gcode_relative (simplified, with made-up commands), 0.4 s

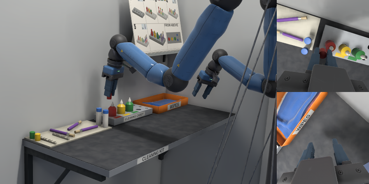R 428 -274 97, 42 0 -91, -52 -82 -24, 50. L 597 212 142, 17 3 -99, 14 -99 0, 20. Base. Camera -567 1476 517, 61 -77 -21, -78 -63 5

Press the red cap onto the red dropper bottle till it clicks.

T2 G91 G1 X6.8 Y-27.4 Z-15.3 A0.0 B0.0 C0.0 S0.0
